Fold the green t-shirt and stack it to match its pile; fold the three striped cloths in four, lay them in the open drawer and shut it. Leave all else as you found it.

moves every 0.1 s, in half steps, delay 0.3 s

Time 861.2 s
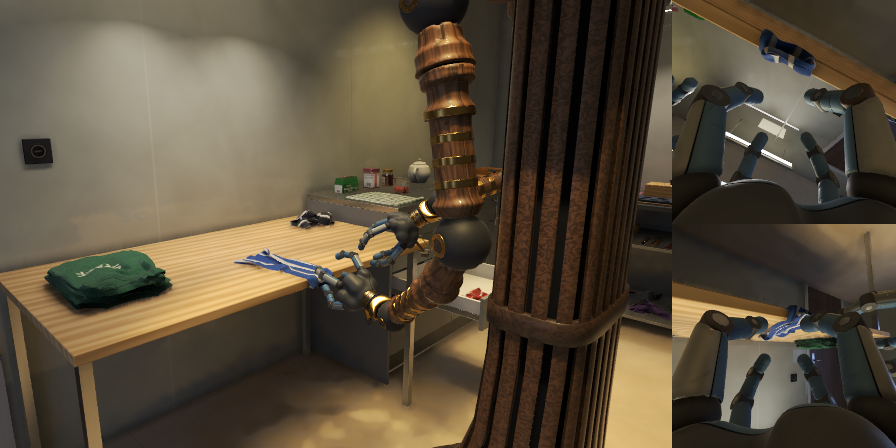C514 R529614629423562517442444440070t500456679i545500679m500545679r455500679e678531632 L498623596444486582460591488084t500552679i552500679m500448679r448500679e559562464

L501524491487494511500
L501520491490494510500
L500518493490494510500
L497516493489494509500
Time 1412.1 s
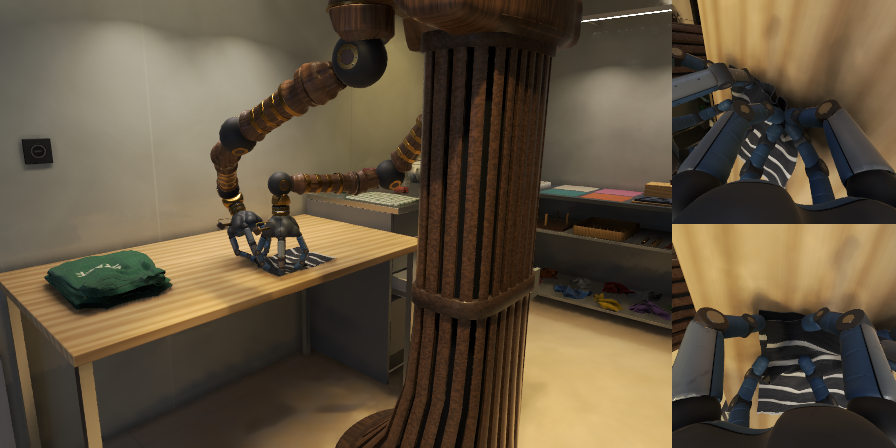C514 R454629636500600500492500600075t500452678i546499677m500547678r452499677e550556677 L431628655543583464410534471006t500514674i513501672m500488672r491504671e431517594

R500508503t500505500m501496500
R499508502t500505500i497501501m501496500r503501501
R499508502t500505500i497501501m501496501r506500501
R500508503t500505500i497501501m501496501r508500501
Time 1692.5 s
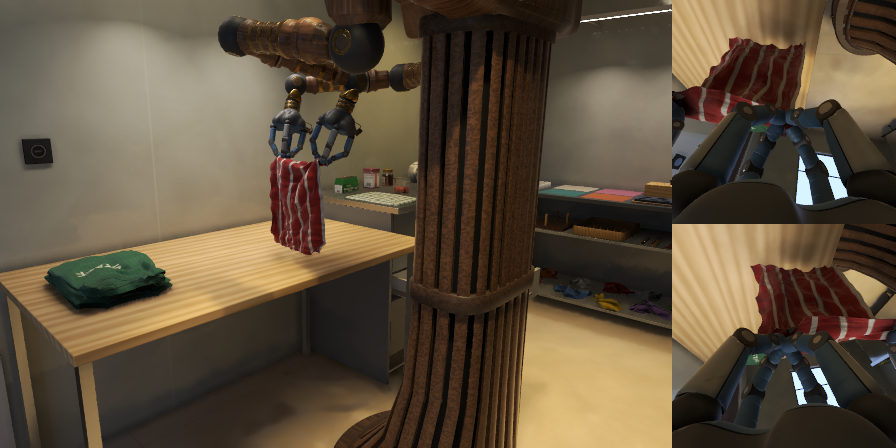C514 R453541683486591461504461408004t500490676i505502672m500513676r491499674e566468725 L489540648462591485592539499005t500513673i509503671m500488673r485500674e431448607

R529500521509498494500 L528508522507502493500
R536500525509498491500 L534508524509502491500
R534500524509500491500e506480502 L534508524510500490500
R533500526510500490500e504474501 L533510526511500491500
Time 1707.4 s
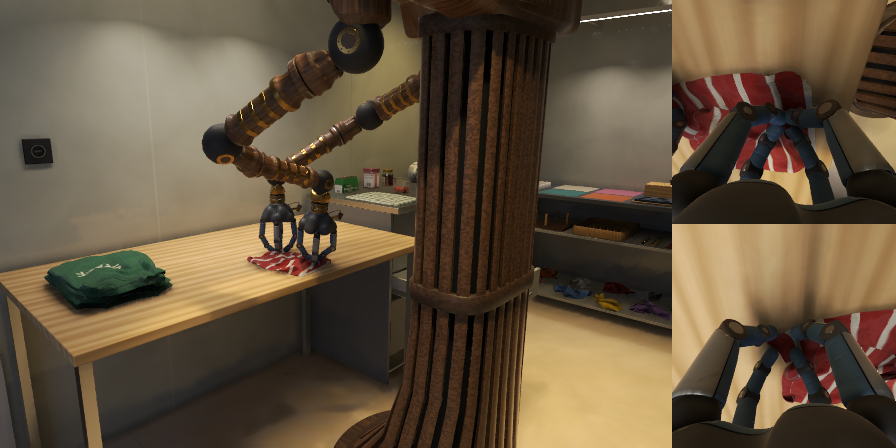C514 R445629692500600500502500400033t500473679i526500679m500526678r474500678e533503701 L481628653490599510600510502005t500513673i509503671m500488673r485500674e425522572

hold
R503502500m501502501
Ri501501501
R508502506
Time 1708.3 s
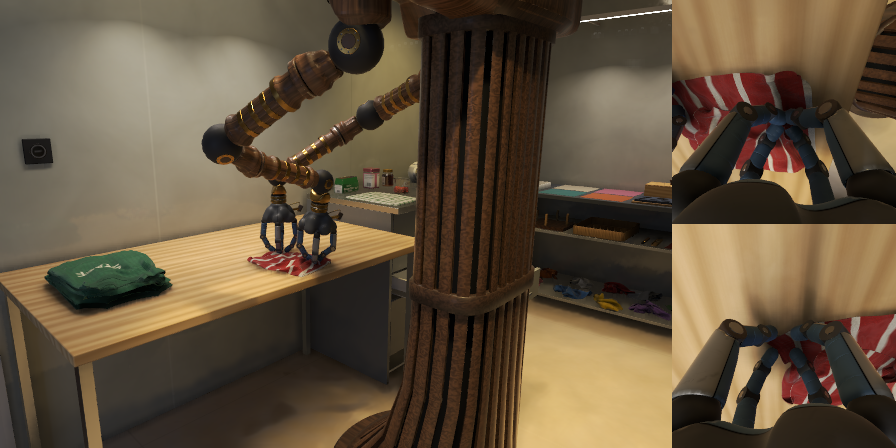C514 R446629693500600500502500400033t500474679i526501679m500526678r474500678e534503702 L481628653490599510600510502005t500513673i509503671m500488673r485500674e425522572

R517502517
R516502516i503499501m501501501e508500503
R516502516e503498502
R516502516
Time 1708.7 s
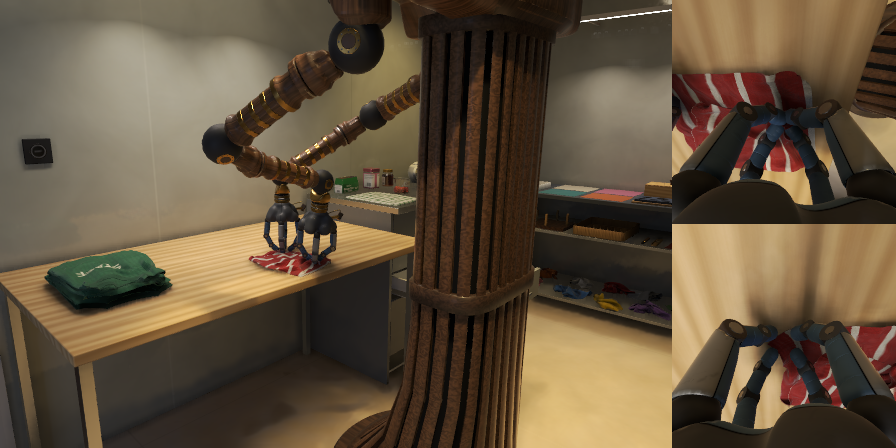C514 R449629697500600500502500400034t500473679i526501679m500527679r474500678e537503704 L481628653490599510600510502005t500513673i509503671m500488673r485500674e425522572

Rm501501501
Ri502498501
Rm501501502
hold
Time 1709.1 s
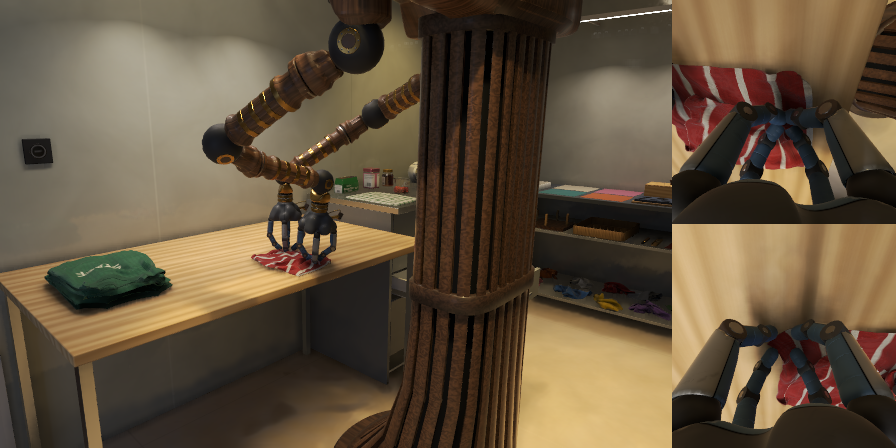C514 R452629700500600500502500400034t500473679i527501679m500527679r474500678e539502706 L481628653490599510600510502005t500513673i509503671m500488673r485500674e425522572

R504502501t500498500i504498501m501503501r498500500
R504494501
R504484501t500497500i504499500m501505501r497500500
R502476501i502501499m500503500r497500500
R501472498t500498500r497500500
R502472497t500498500m499501499r497500501 L501498498
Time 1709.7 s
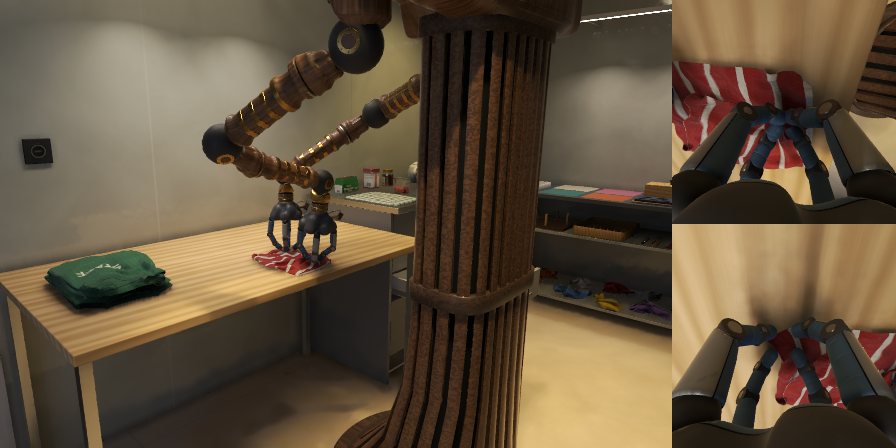C514 R452628700500600500502500400038t500472679i530499680m501529680r472500678e540501707 L481628653490599510600510502005t500513673i509503671m500488673r485500674e425522572

R500474497t500497500i501501500m500502499r497500500
R498482486497500498500
R497490473495500497500t500498500i502500500m500502500r498500500e481500489
R496492468495500497500
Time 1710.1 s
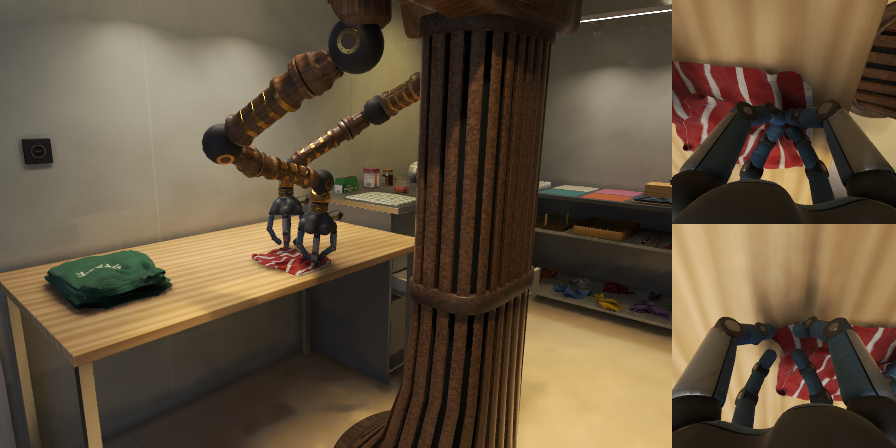C514 R452623701500600500502500400042t500469679i531500679m500531679r469500679e541498709 L481628653490599510600510502005t500513673i509503671m500488673r485500674e425522572

R497490466495500494500t500499500i502500500m500502500r498500500
R499492467495500494500t500499500
R496492468495500497500t500498500i502500500m500502500r498500500
R496492468496500495500
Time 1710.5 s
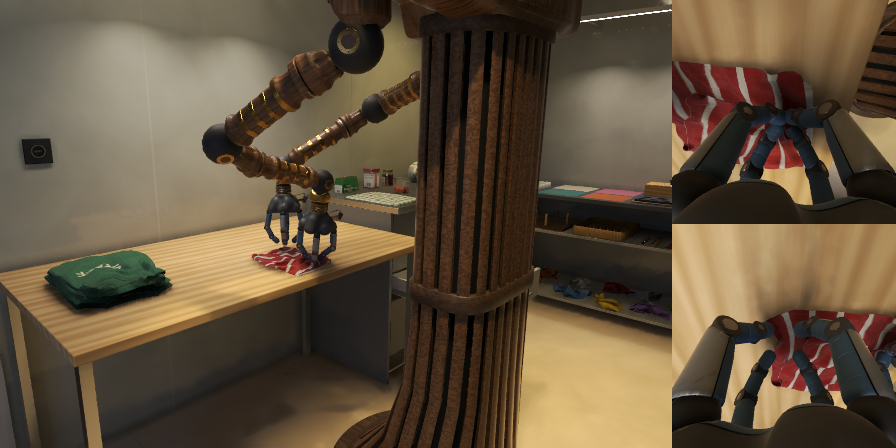C514 R451621695503600497502497400046t500467679i533500679m500533679r467500679e539497708 L481628653490599510600510502005t500513673i509503671m500488673r485500674e425522572

R496492468495500494500t500498500i502500500m500502500r498500500
R496492468493500495500m500501500r499500500
R498492469495500497500
R498494482497500498500
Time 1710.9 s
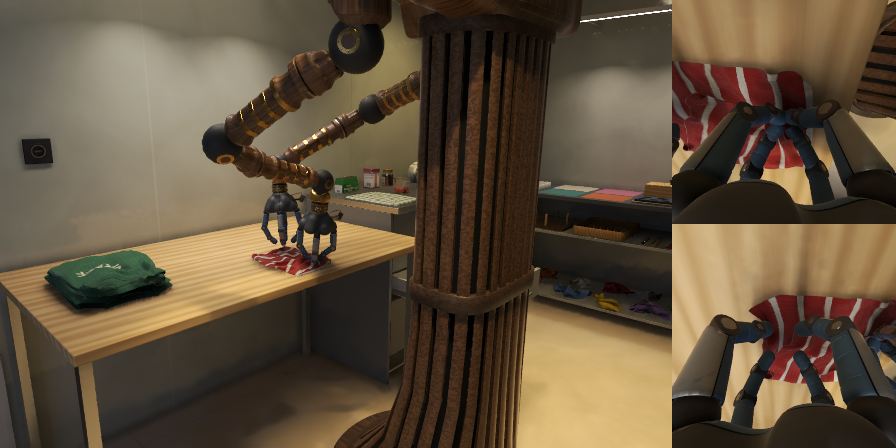C514 R450619688507600493501493400050t500465679i535500679m500535679r465500679e536497706 L481628653490599510600510502005t500513673i509503671m500488673r485500674e425522572

hold
R503498500
hold
hold
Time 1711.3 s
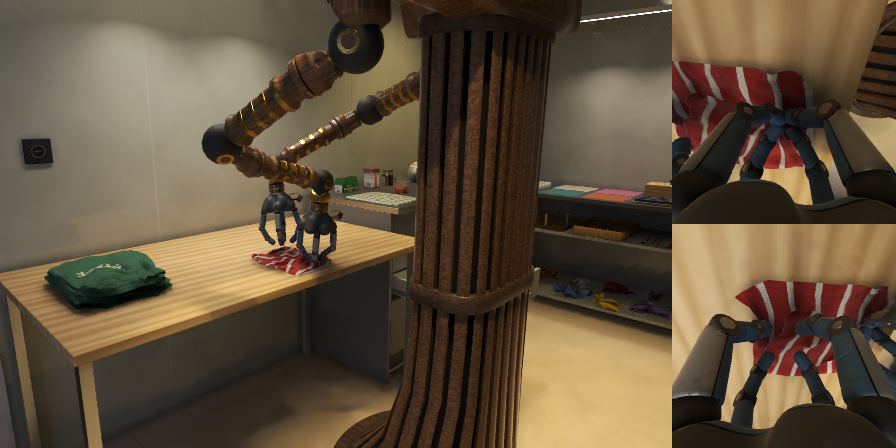C514 R449618683510599490501490401052t500464679i536500679m500536679r464500679e534498704 L481628653490599510600510502005t500513673i509503671m500488673r485500674e425522572

hold
R509502494503500502500e497496500 L501498498505500506500e501498506
R517506490507500505500m500501500r499500500 L502498497511500513500e502500504
R519506487507500507500 L505498496514500515500
R519506487505500506500 L505498496516500516500
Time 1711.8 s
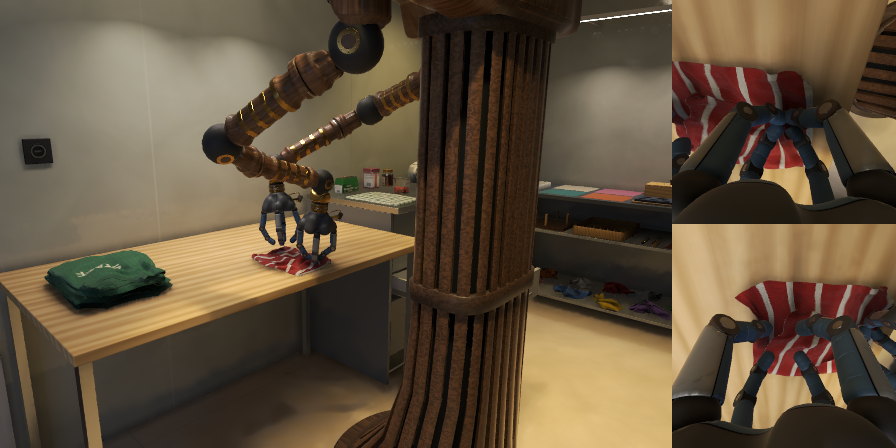C514 R450618683510599490501490401052t500464679i536500679m500536679r464500679e534498704 L481628653490599510600510502005t500513673i509503671m500488673r485500674e425522572

R519506487505500506500 L505498496516500516500e512526486
R518506488507500507500t500499500i501500500 L504498498514500515500e517542473
R516506487507500507500 L503500495514500515500e522550466
R516508487507500505500 L503500495514500515500e523546467
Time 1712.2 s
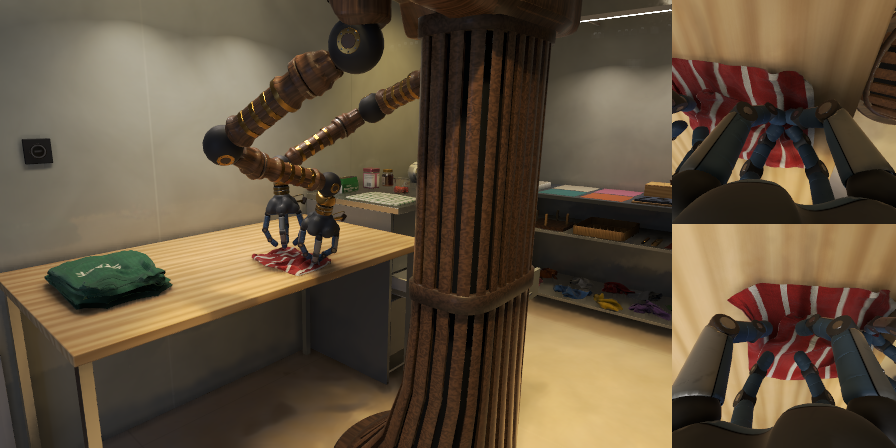C514 R453620681505600495501495400053t500464679i536500679m500536679r464500679e537496706 L481628653480596519598520503005t500513673i509503671m500488673r485500674e425523571

R511512491503500502500
R506514495
R504518498 L500500500502500501500
R503518500
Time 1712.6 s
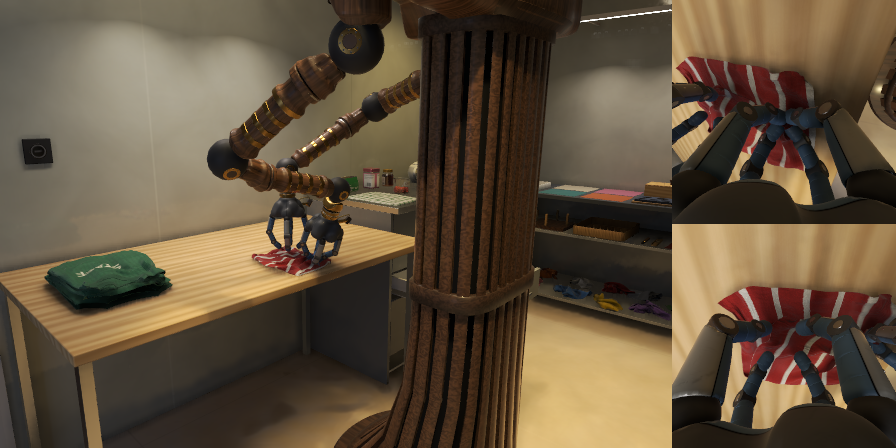C514 R456622678500600500501500400054t500463679i537500679m500536679r464500679e539495709 L482627652470591529595530506005t500513673i509503671m500488673r485500674e430533564

R504516498
R504514498
R502508497
R501502498
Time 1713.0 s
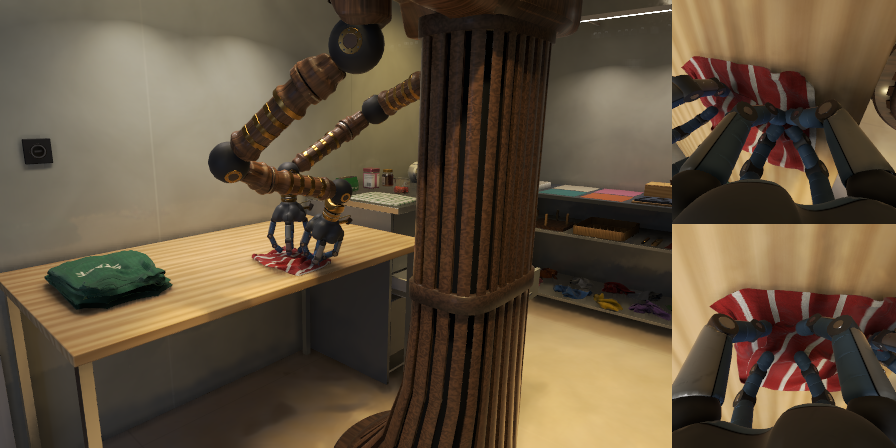C514 R457626678500600500501500400054t500463679i537500679m500536679r464500679e539498708 L482627653469590531595531506005t500513673i509503671m500488673r485500674e430534564

hold
hold
hold
hold
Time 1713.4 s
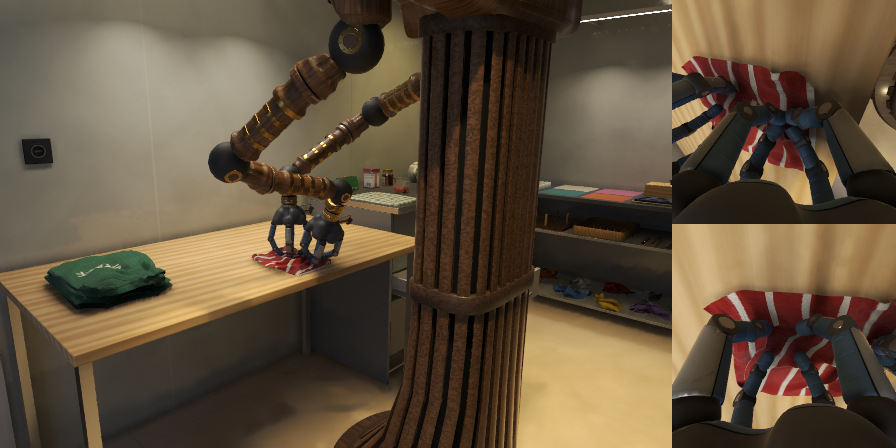C514 R457628678500600500501500400054t500463679i537500679m500536679r464500679e539500707 L482627653469590531595531506005t500513673i509503671m500488673r485500674e430534564

hold
L500500497
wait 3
R501502498e493500495
R501506498
R501504498
hold
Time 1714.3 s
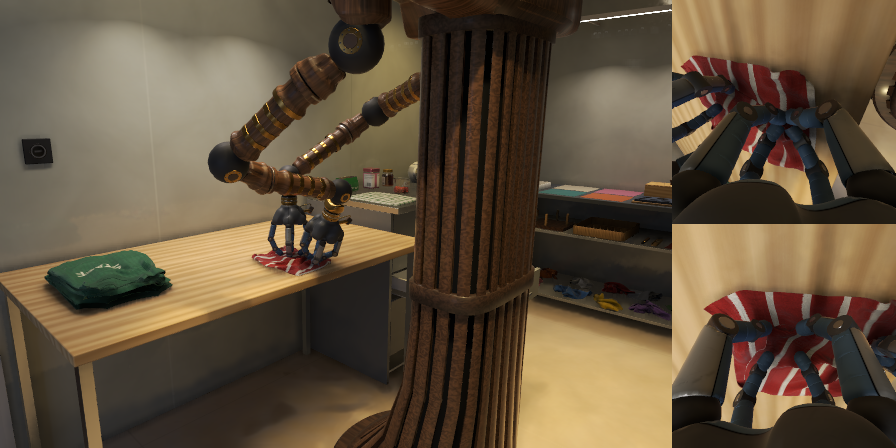C514 R457628678500600500501500400054t500463679i537500679m500536679r464500679e539500707 L481627652469590531595531506005t500513673i509503671m500488673r485500674e430534564

hold
R503504500
R503508500r499500501
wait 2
Rr500499500
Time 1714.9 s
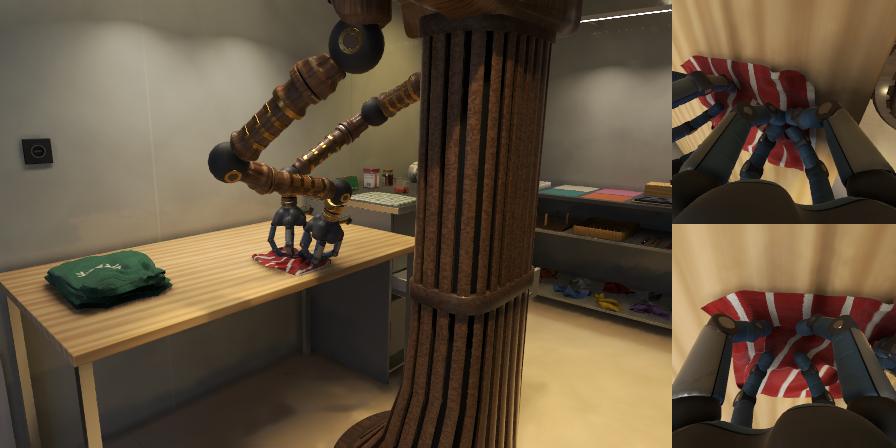C514 R457629678500600500501500400053t500463679i537500679m500536679r464500678e539500707 L481627652469590531595531506005t500513673i509503671m500488673r485500674e430534564

Rt500509496i488500495m500488495r512500495
Rt500517493i476500489m500476489r524500489
Rt500522489i469500484m500469483r531500484
Rt500515493i478500489m500478489r522500489
Rt500505499i493500498m500493498r507500498
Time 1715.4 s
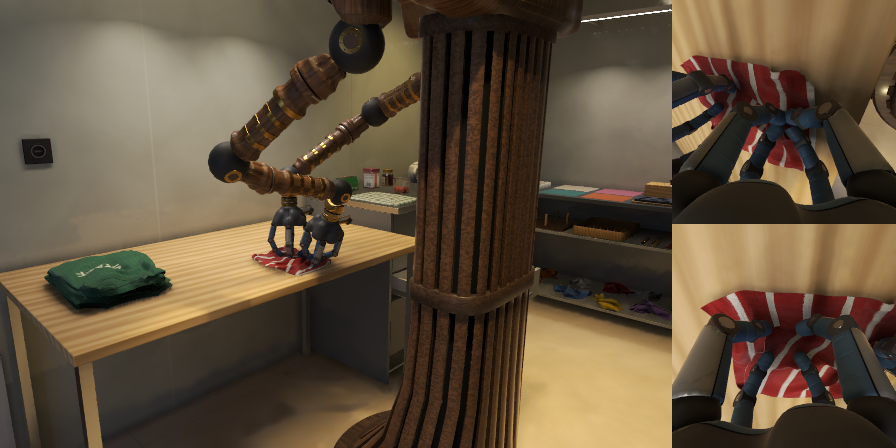C514 R457629678500600500501500400050t500465678i535500678m500535678r466500678e539500706 L481627652469590531595531506005t500513673i509503671m500488673r485500674e430534564

Rm502498501r500500502
Rt500499503i498503501m502499502r499500503
Rt500505499i491502496m501492497r507501497
Ri491502496r507501497
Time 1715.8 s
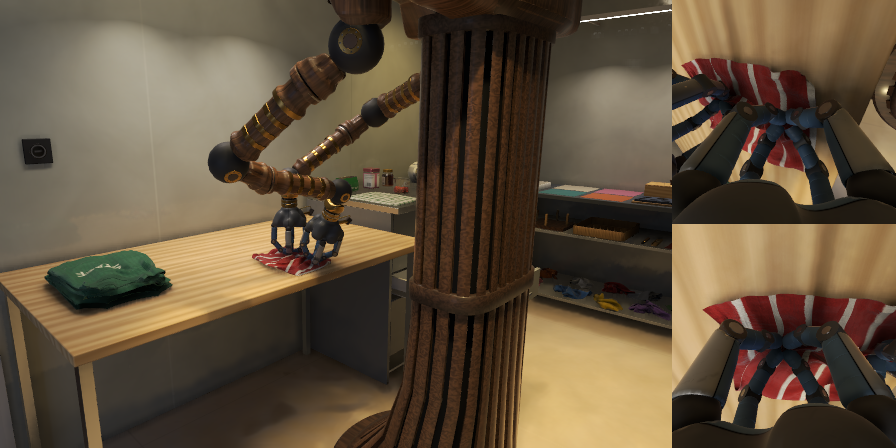C514 R457630678500600500501500400008t500484670i513497668m498512668r490500667e539500706 L481627652469590531595531506005t500513673i509503671m500488673r485500674e430534564

R501500498t500513493i481502488m501481488r517501489
Rt500512493i481502489m502482489r515500491
Rt500517490i475502483m502476483r521500485
Rt500518488i473502481m502474481r522501483
Rt500519488i472502480m502473480r523501483
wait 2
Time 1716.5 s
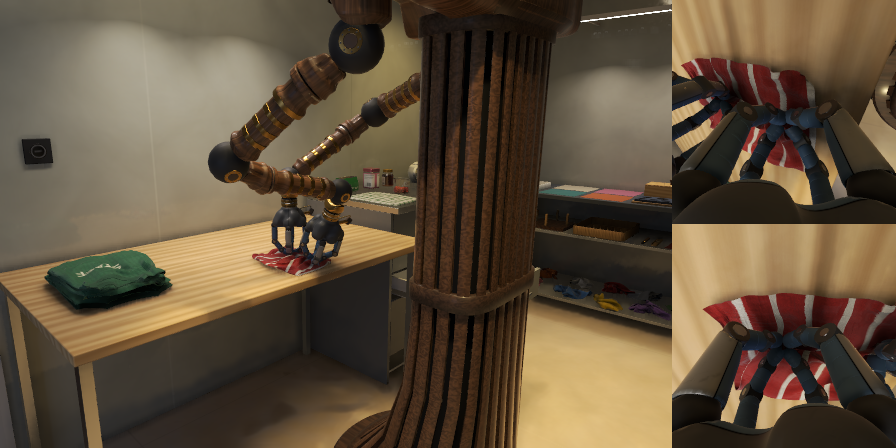C514 R457630678500600500501500400007t500485673i513498671m498512671r492499669e539500706 L481627652469590531595531506005t500513673i509503671m500488673r485500674e430534564

Rt500519487i471502479m502472479r523501482
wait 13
R497492498500500497500 L500492497498500496500
R494482498497500493500 L498482496497500493500
R493476500497500493500 L495480497497500490500
R492474501499500492500t500520487 L498480496497502490500
R492474501499500492500 L501480496497502490500
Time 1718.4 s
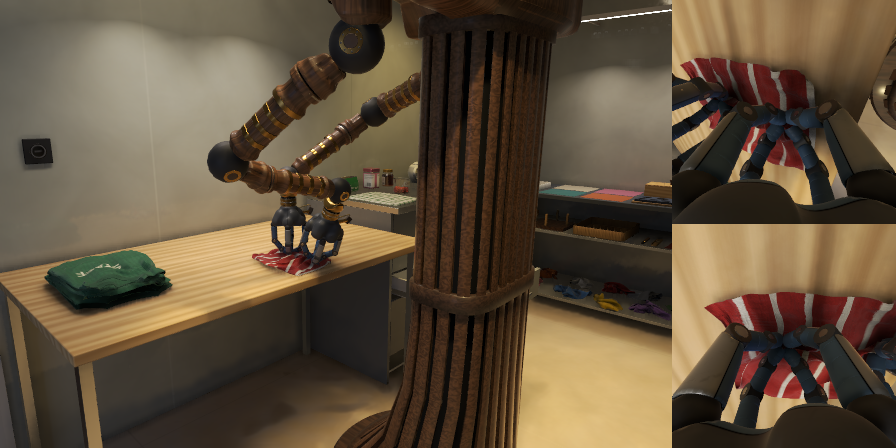C514 R457629678502600500501500400006t500486673i513498672m498511671r493498669e538500706 L481626652471591530596529506005t500513673i509503671m500488673r485500674e430534563

R493474500499500492500t500520486m502472478 L498480496497500490500
R493476500499500492500i470501478m502471478r524501482e478490487 L498480496497500490500
R493476500500500493500 L498482496497502490500
R489478502501500491500 L495484494499502492500
